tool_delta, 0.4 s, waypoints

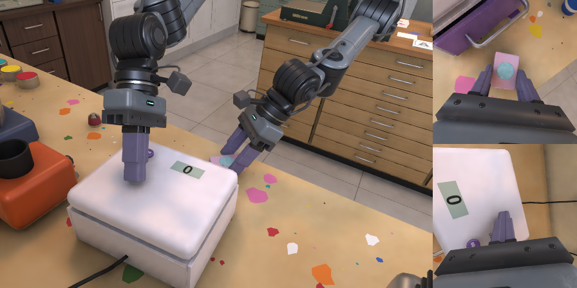R -103 325 349, 3 79 -61, -45 -53 -72, 0. L 63 418 508, -51 85 -13, -25 0 97, 49. Camera 454, 4 60 80, 100 -7 0

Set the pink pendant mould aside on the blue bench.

R498495503501500500500 L443446461508500488481
